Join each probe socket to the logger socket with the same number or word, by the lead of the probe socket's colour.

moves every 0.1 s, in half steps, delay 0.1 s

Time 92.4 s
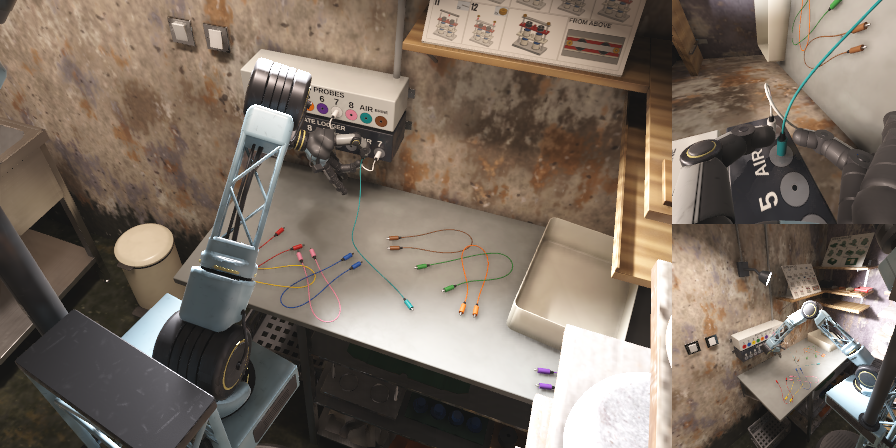C546 R519754556593538499463592514021t500477658i530625657m500521660r470625657e471647476

Rt500504500m500497500
Rt500505500m500495500
hold
Rt500504500m500495500
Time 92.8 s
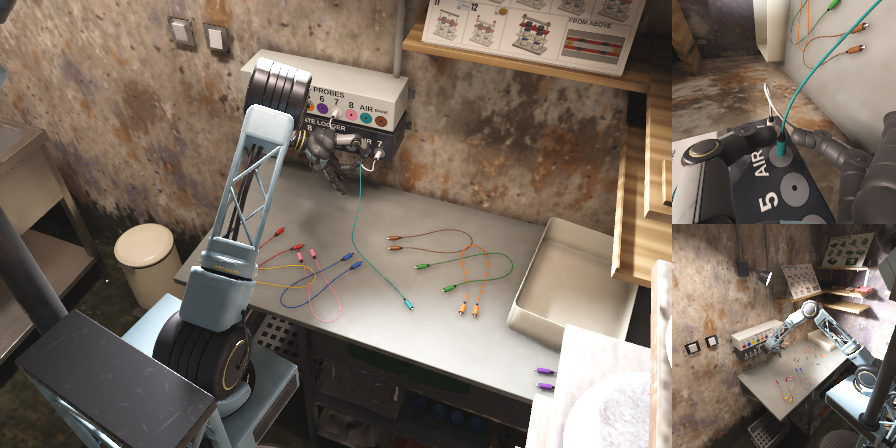C546 R518754555592538499462591515015t500480658i530625657m500518660r470625657e472647475

Rt500504500m500495500
Rm500495500
Rt500504499m500495500
Rt500501499m500495500
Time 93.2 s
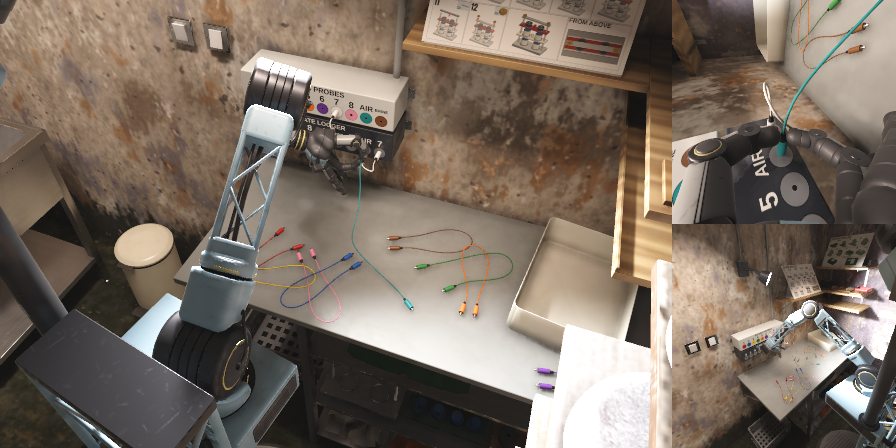C546 R518754555592538499462591515006t500484658i530625657m500513660r470625657e472647475

Rm500499499
Rt500506496i500497503m500490494r500498502
Rt500513492i500494505m500481487r500494505
Rt500517489i500493506m500475482r500491507
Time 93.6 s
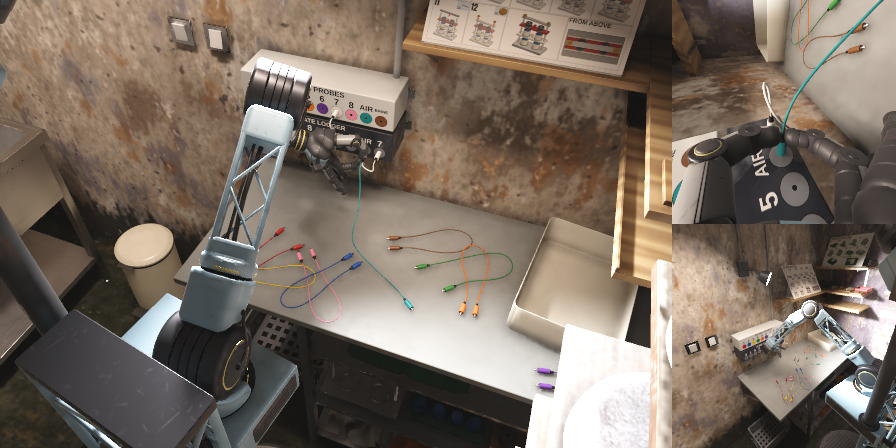C546 R518754555592538499462591515002t500485657i530624658m500510659r470624658e472647475

Ri500492506m500475483r500492507
Rt500517490i500492506m500475483r500492506
Rt500517489i500492506m500475482r500492506
Ri500492505m500474482r500492506
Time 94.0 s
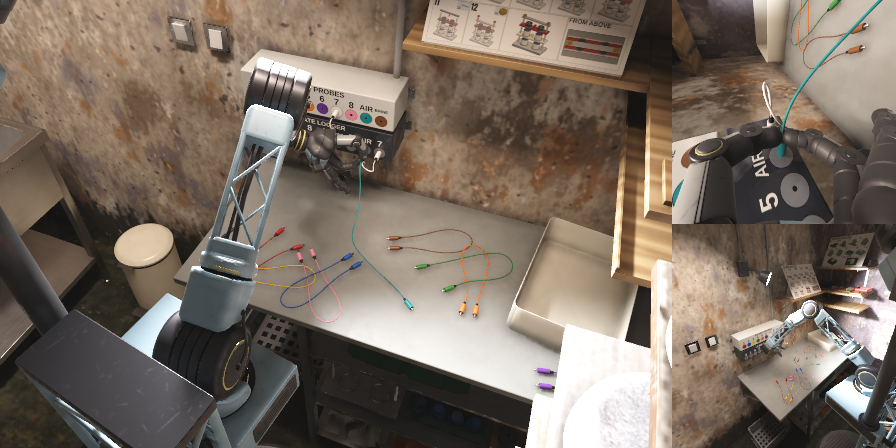C546 R519754555592538499462591515000t500486657i530614665m500509659r470614666e472647475

Rt500518489i500492505r500492505
Rt500515491i500492505m500478486r500493504
Rt500512493i500492505m500483490r500495503
R495496504t500509495i500492505m500487493r500494503
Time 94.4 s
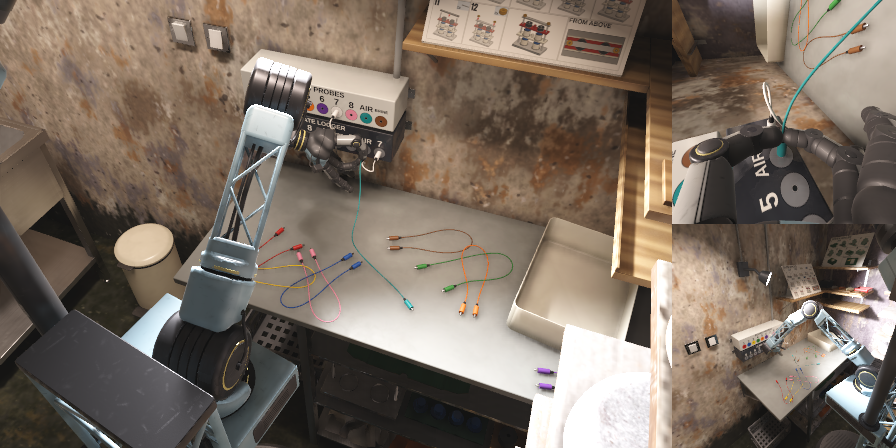C546 R519754555592538499462591515000t500486658i530605671m500509659r470604672e472647475

R492494507t500510495i500491504m500485492r500494503
R495496510t500512493m500482489r500496502
R499498513t500514491i500496502m500479487r500497501
R503498514t500516489i500498501m500477484r500497501
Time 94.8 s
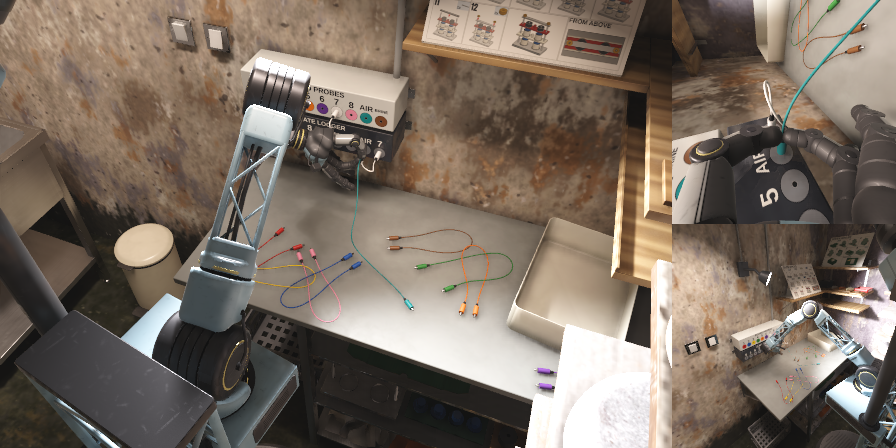C546 R518754556592538499462591515000t500486658i530595676m500509660r470599675e471647475

R503498514t500518488m500474482
R503498514t500520487m500472480r500497501
R505498517
R504498520
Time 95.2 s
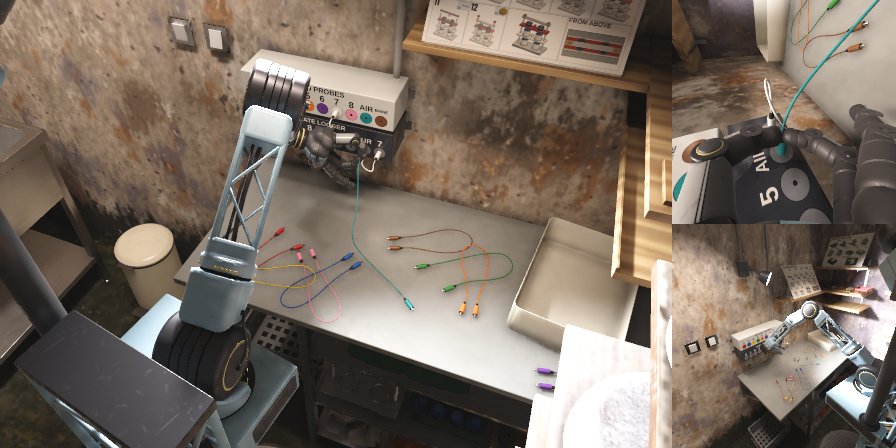C546 R518754557592538498462591515000t500486658i530594676m500509659r470596676e471647476

R507498523
R508498527
R509498529
hold
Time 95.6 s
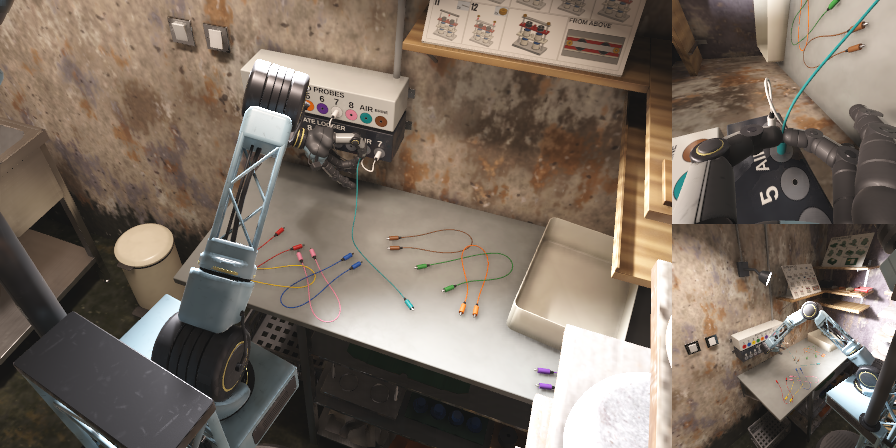C546 R518754557592538498462592515000t500486658i530594676m500509659r470595676e471648476

R509498529502498499500
hold
hold
R510498532
R512498536
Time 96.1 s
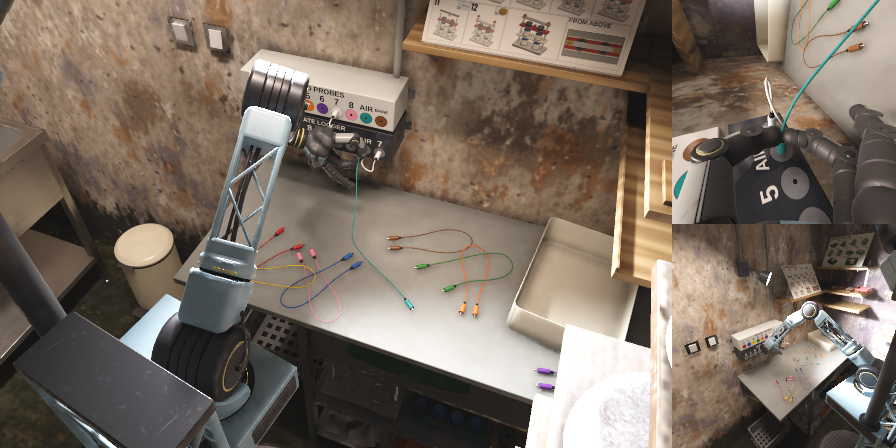C546 R518754557592538498463592515000t500486658i530594676m500509659r470595676e471648476

hold
Re508514505
hold
hold
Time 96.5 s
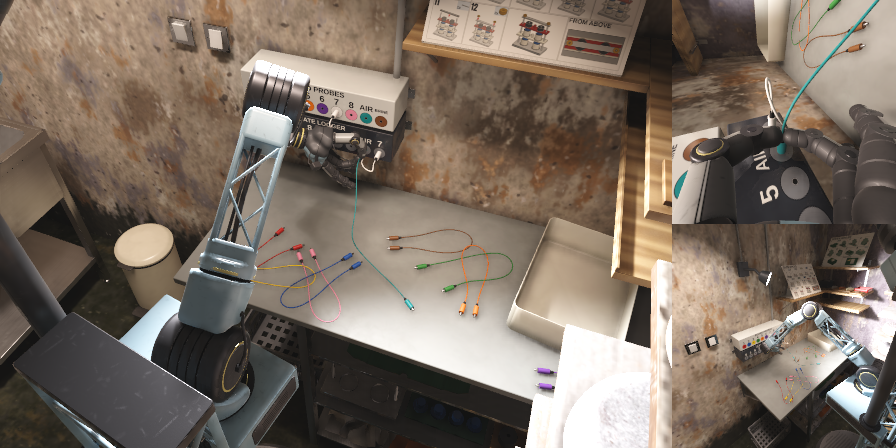C546 R518754557592538498463592514000t500486658i530594676m500509659r470595676e471648476

R505500519500500500500
R501500504t500519487i500501500m500472481
R500500500500502500500t500513491i500508496m500481487r500508496
Rt500499497i500517491m500499496r500517491
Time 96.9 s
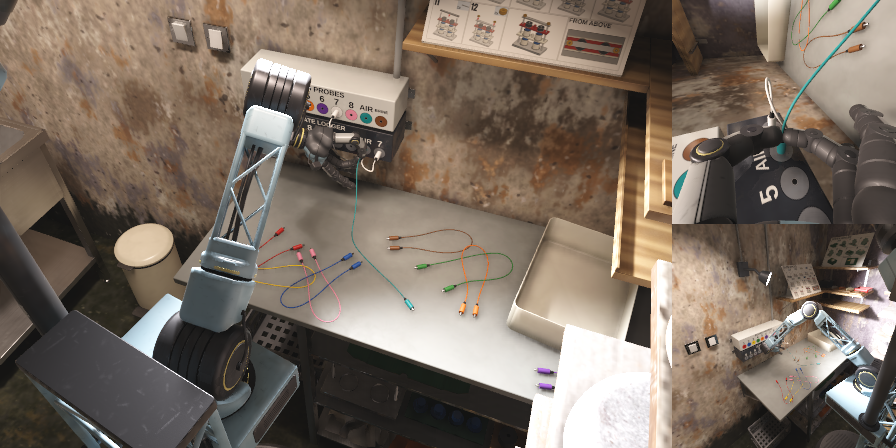C546 R518754557592538498463592514000t500486659i530595676m500509659r470595676e471648476

Rt500490499i500522486m500512500r500522487
Rt500489499i500520486m500515501r500522485
Rt500488501i500515488m500516503r500515488
Rt500494501i500509493m500508502r500509492
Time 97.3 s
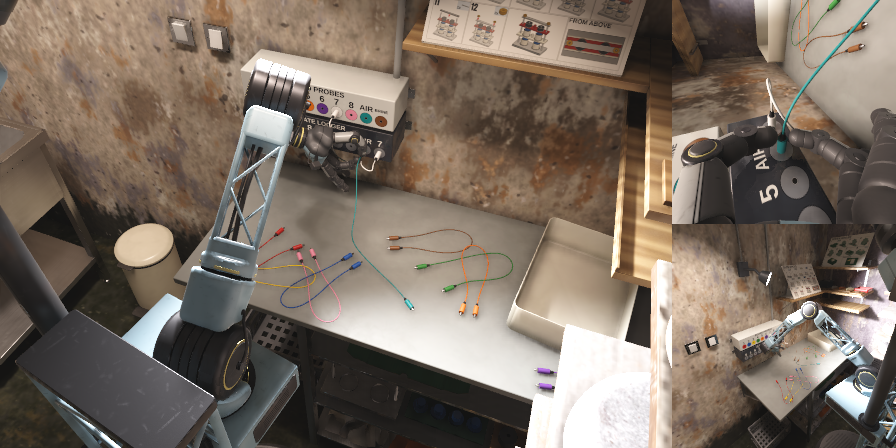C546 R518754557592538498463592514017t500478657i530617663m500519659r470618662e471648476

Rt500498500m500502500
Ri500503498m500499500
Rt500501500
Rm500499500
hold
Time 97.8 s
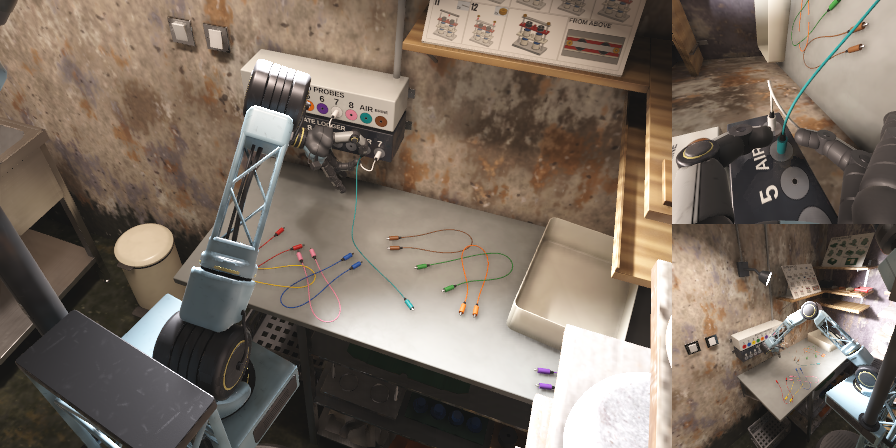C546 R518754557592538497463592514025t500475658i530625657m500523660r470624657e471648476

hold
R482496492
R463488478
R448472454
R447454430e484438455
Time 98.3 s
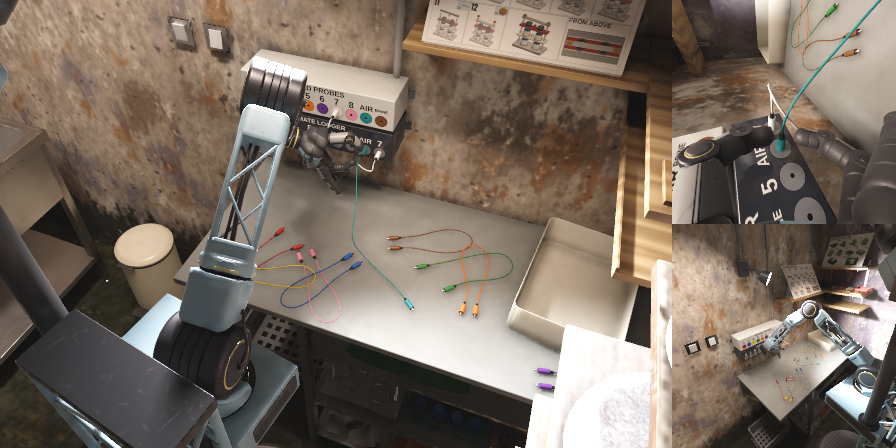C546 R513752554593538498463592514025t500475658i530625657m500523660r470624657e469646475

R455428419e486422437
R464406418e482412421
R465398415e476408411
R463404409e473414408
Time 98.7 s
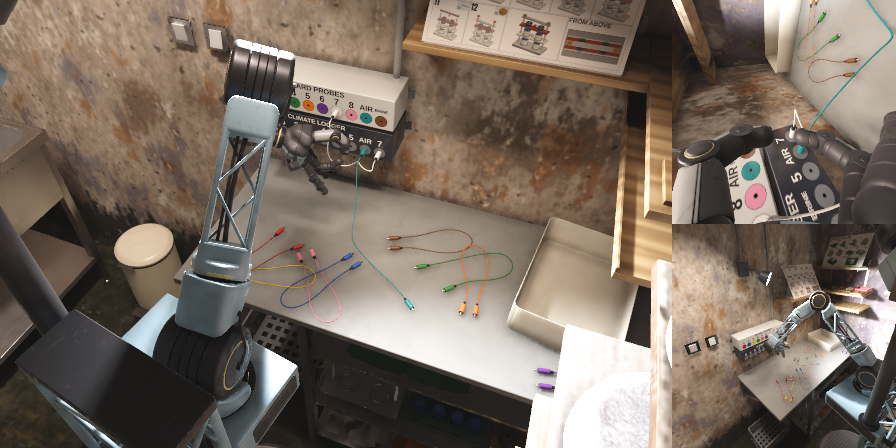C546 R504736538593538499463592514025t500475658i530625657m500523660r470624657e465631463

R464424398501504502500
R472448389500512506500
R502486396505536519500
R537520413510558531500
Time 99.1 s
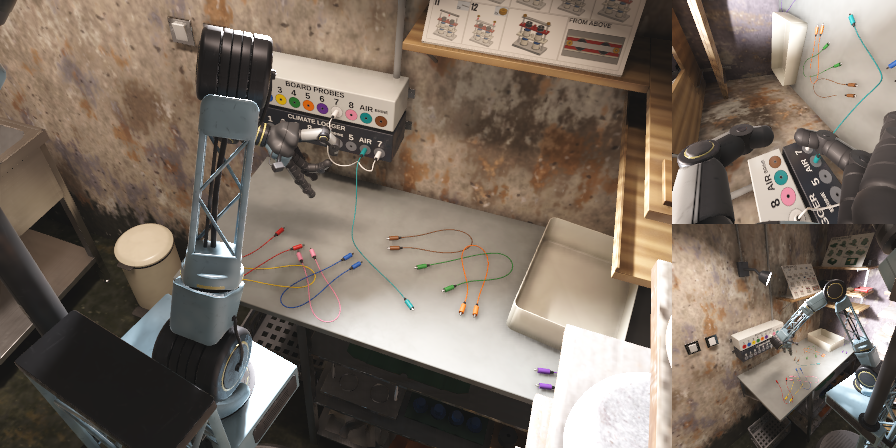C546 R497723516591541495460590517025t500475658i530625657m500523660r470624657e459614443

R557542426516570535500
R560546427520570535500e557504482
R555544427525570531500e561502474
R557546431526568528500
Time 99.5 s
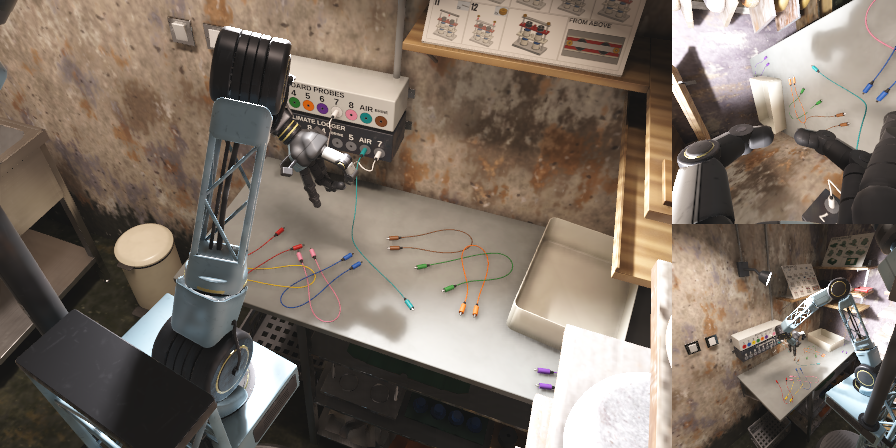C546 R507731499568563463456576548025t500475658i530625657m500523660r470624657e467612438

R558552434528568523500
R557554437530568521500
R558558441533568517500
R559562447533568513500
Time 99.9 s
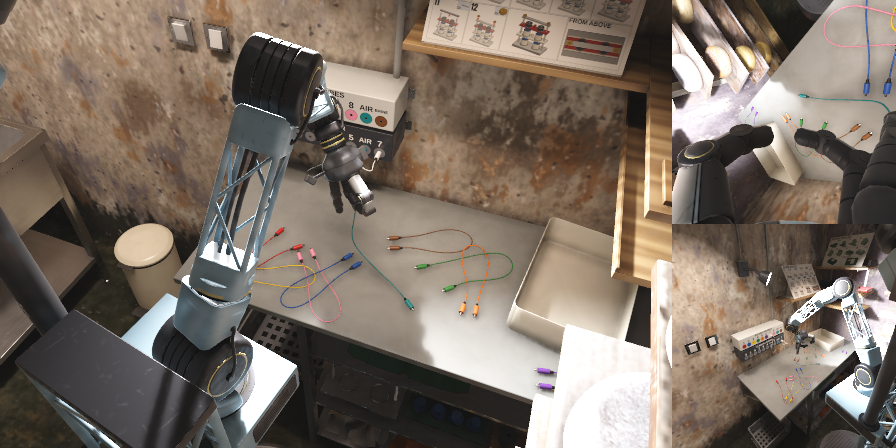C546 R517742485535580452477557579025t500475658i530625657m500523660r470624657e478612431

R557568454533568508500
R555570459534568506500
R555572466535568501500
R556572467533568498500e546512469
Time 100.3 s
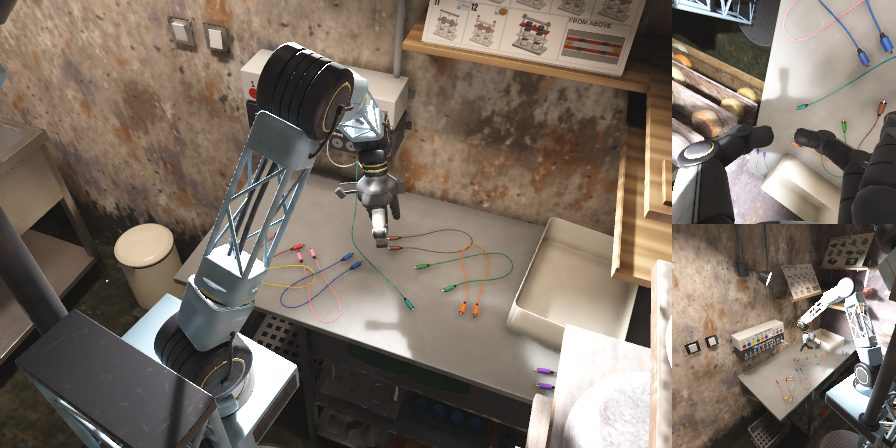C546 R529757476509592462519535592025t500475658i530625657m500523660r470624657e488614425

R556574472531566492500e543512473
R554574474532566490500
R555572476531568486500
R551568478528566483500
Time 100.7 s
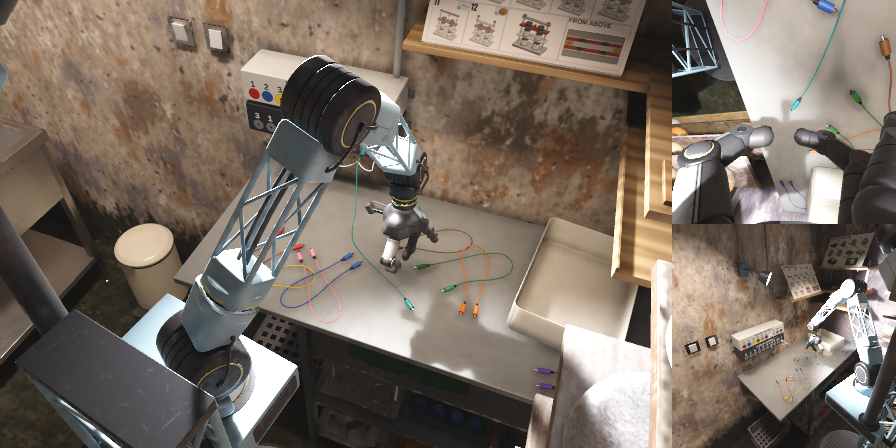C546 R540773471501598482563514576025t500475658i530625657m500523660r470624657e497617420

R540560482521554483500
R527554487515536488500
R513548495508518493500
R504542499
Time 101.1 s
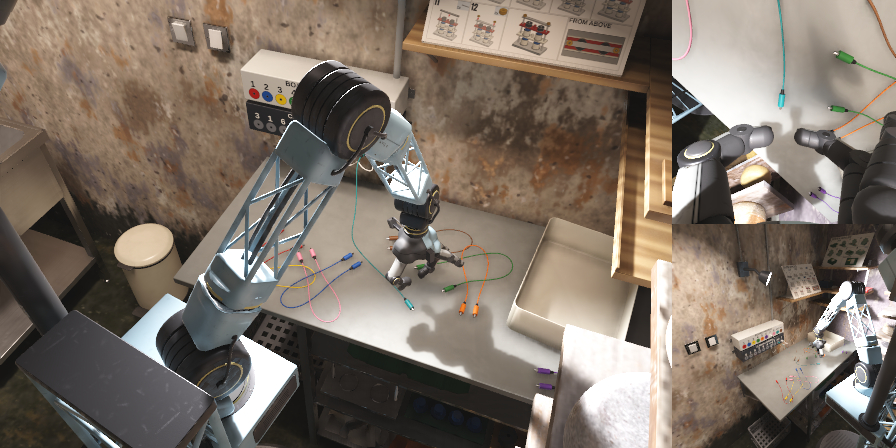C546 R548785468506600494587498550025t500475658i530625657m500523660r470624657e501620422

R500524500
R498508501
hold
hold
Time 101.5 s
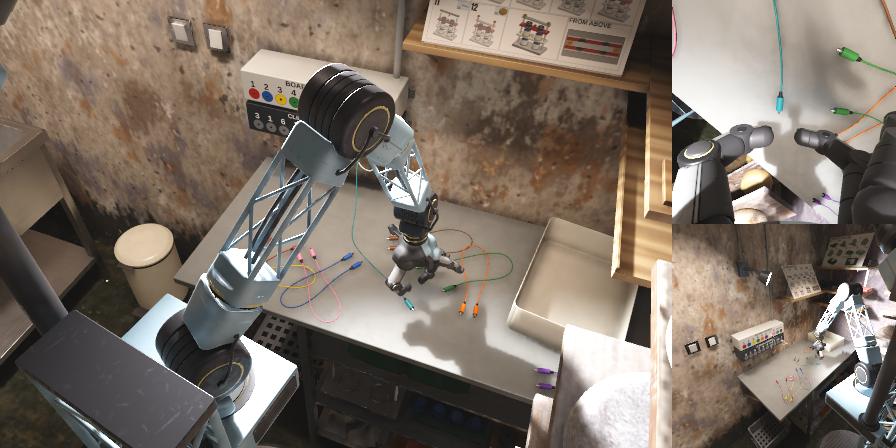C546 R548790468507600494587497549025t500475658i530625657m500523660r470624657e503623425

hold
hold
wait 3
R495522504505504502500
R490550508510508505500
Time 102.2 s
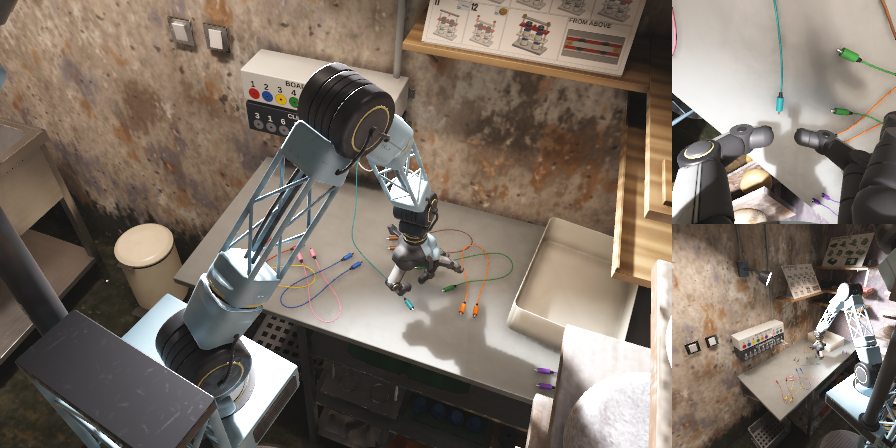C546 R548790468507600495587497549025t500475658i530625657m500523660r470624657e503623425

R490576508511508506500
R491582505508506505500
R494572502
R498554501
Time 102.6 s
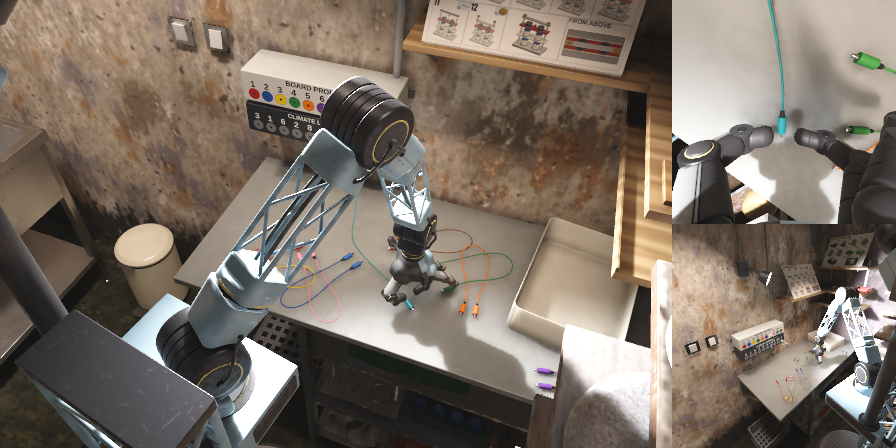C546 R546805470503600500589497545025t500475658i530625657m500523660r470624657e511631428

R500534500502500499500
R500524500
R500512500
hold
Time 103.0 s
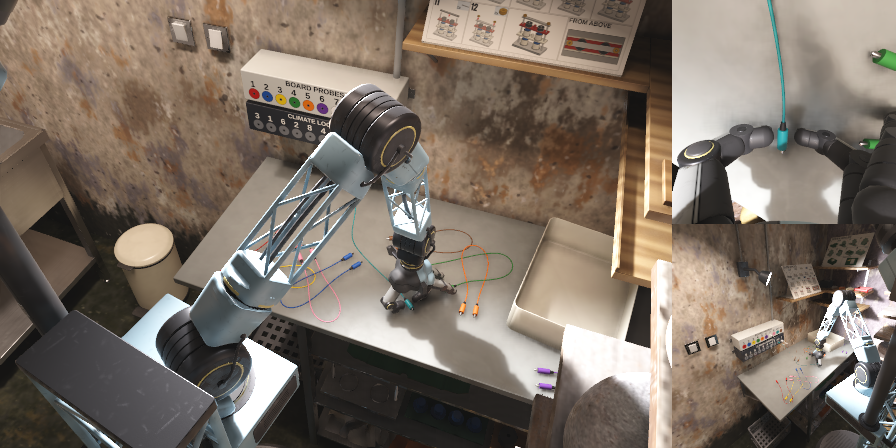C546 R546812470503600501590497544024t500476657i530625657m500523660r470624657e515637432

Rt500502501m500497500
Rt500503501m500495500
hold
Rt500503501m500495500
Rt500503501m500495500
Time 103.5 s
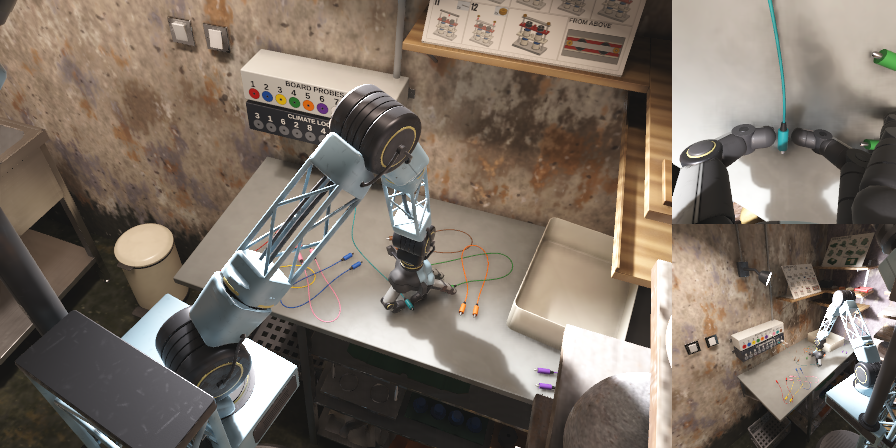C546 R546812470503600501590497544018t500478657i530625657m500519660r470624657e515637432

Rm500495500
Rt500503501m500495500
Rt500503501m500495500
Rt500500501m500500499
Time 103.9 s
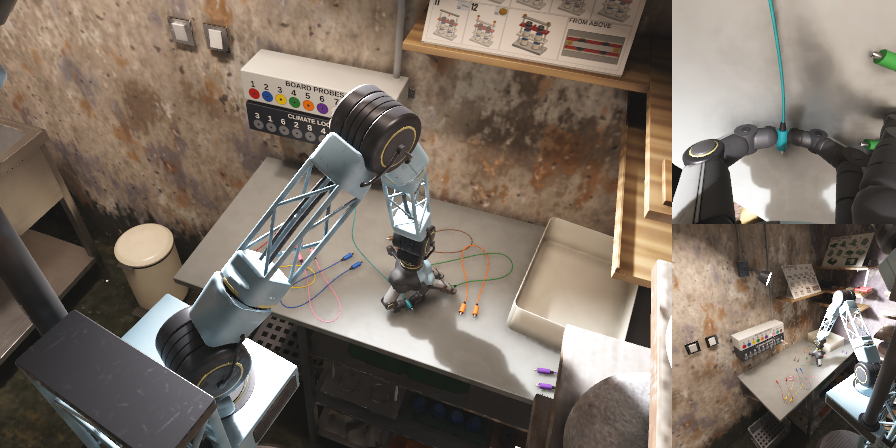C546 R546812470503600501590497544010t500480657i530625657m500514660r470624657e515637432

Rt500505497i500497503m500490494r500498502
Rt500511493i500493506m500480486r500496504
Rt500517489i500493506m500472480r500493506
Rt500516491i500493506m500474482r500492506
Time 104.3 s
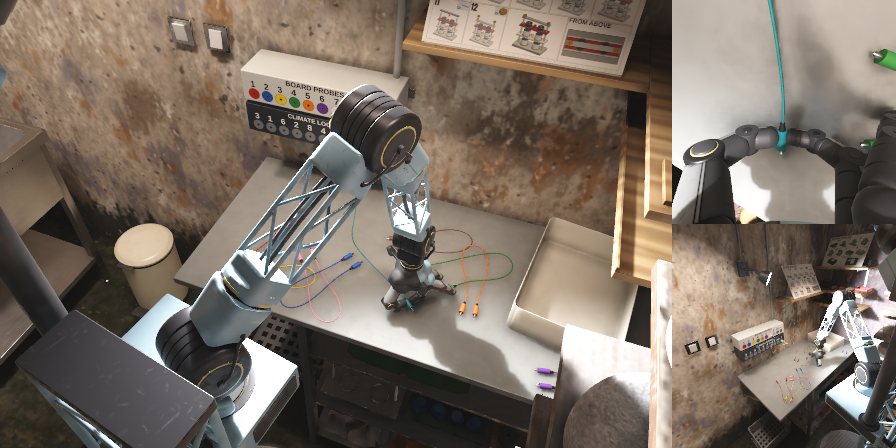C546 R546812470503600501590497544006t500482656i530621660m500511658r470622659e515637432

Rt500517491i500492506m500474483r500492506
Ri500492506m500474483r500492506
Ri500492506r500492505
Ri500492505m500473482r500492505
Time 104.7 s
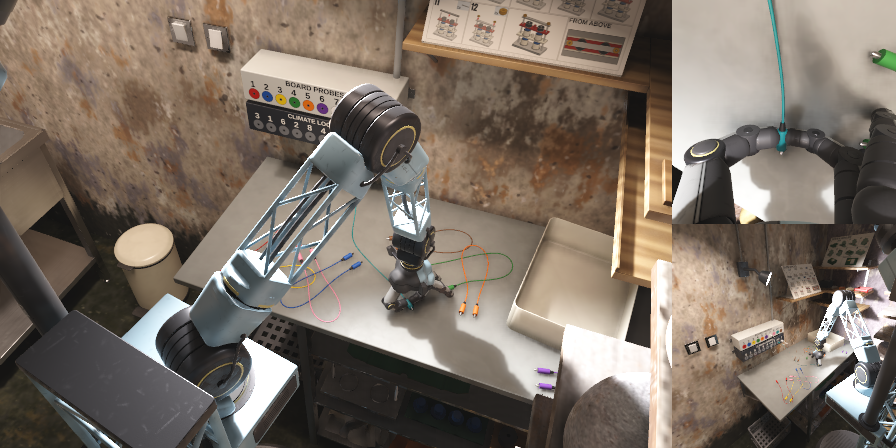C546 R546812470503600502590496544005t500483656i530615665m500511659r470614665e515637433

R497496499i500492505r500492505
R497488499i500494504r500492505
R497474499i500492505m500473481r500492505
R500458500i500492505r500492505
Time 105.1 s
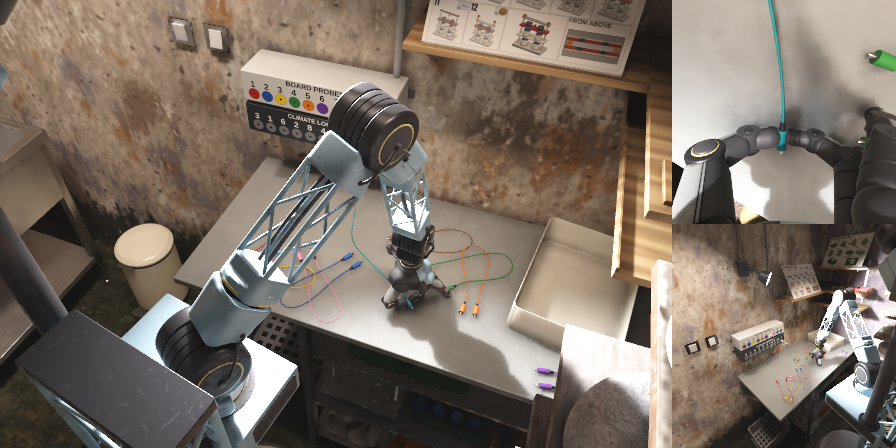C546 R546811470503600502589496544005t500483656i530609669m500511659r470607670e514636432

R498440505499490503500r500492504e491464454
R490424513498470507500i500496502r500492504e497462437
R485414521498450511500r500493503e501466431
R479414530497436514500i500498501e503474437
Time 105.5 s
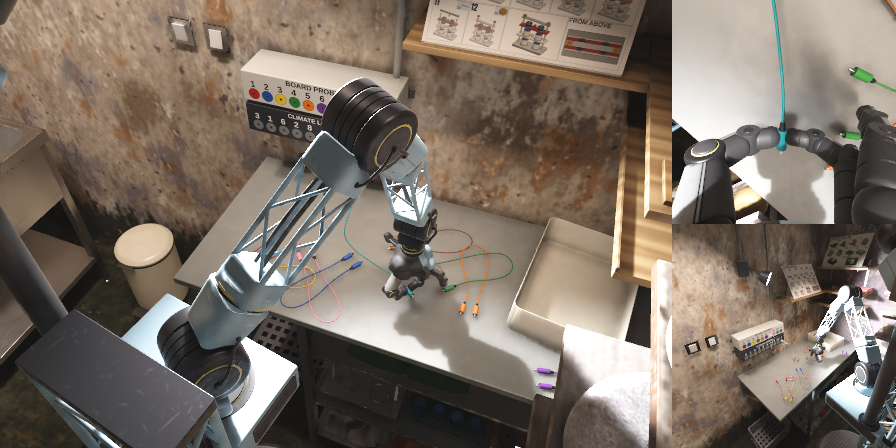C546 R544797472500600501582499557005t500483656i530601674m500511659r470598675e512629424

R476414533494430513500i500497501e504482445
R474408534494428513500e498482456
R471404535495426510500e491478465
R469402536498426507500i500497501
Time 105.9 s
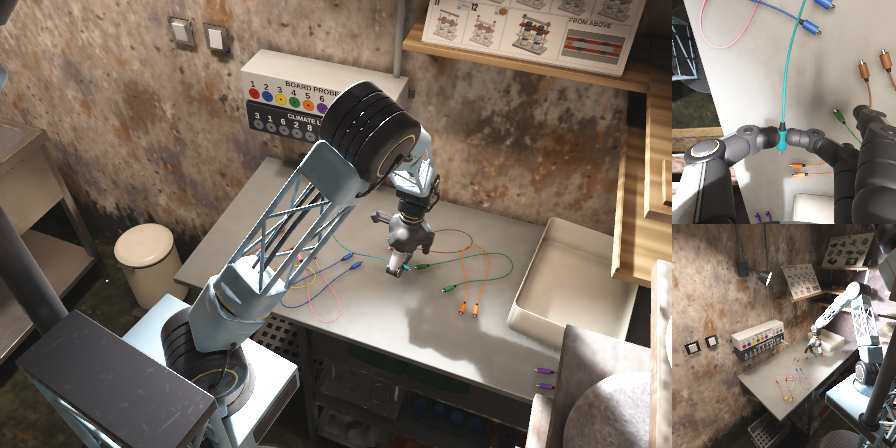C546 R539779478492600496545507589005t500483656i530598675m500511659r470595676e511624412

R466404535503426503500
R463406536508426503500
R460408539514428503500
R458410542520432503500
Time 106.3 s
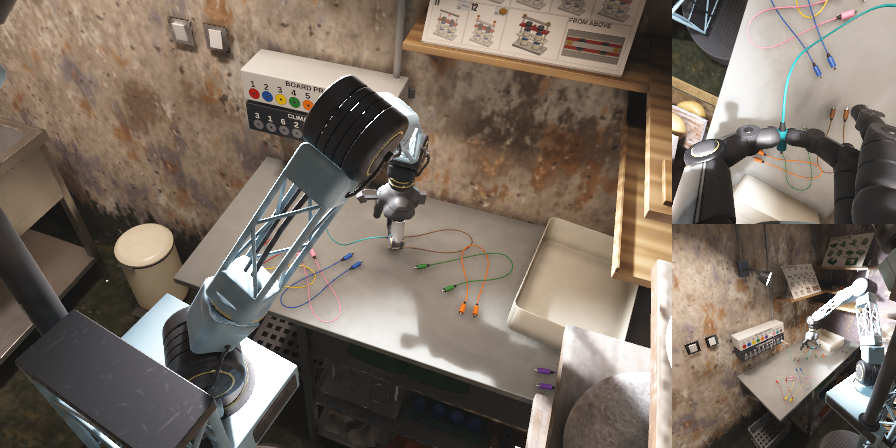C546 R532759486493600496492504600005t500483656i530596676m500511659r470595676e506617406

R457414545528436506500e492484436
R456418552535440512500
R459424559540446521500
R458430568545452528500
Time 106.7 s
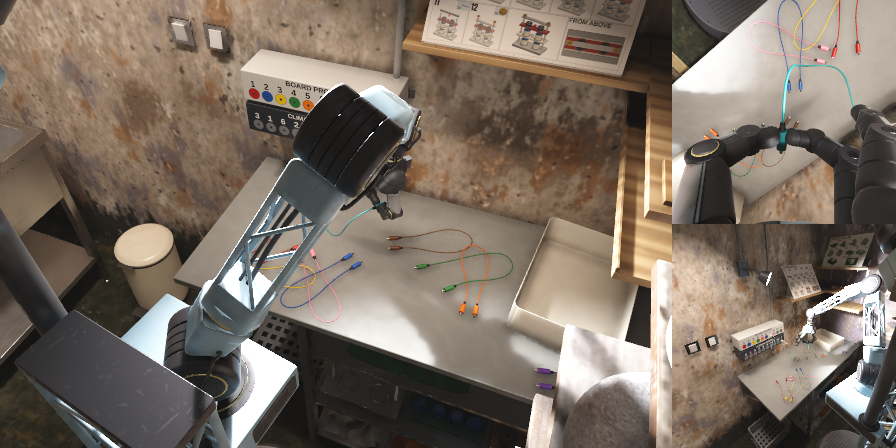C546 R523741496487598513450482584005t500483656i530596676m500511659r470595676e503613394

R459436572550458534500e586558441
R462446573555466541500e588568455
R462456573554474545500e592578471
R464466568552478546500e599592483
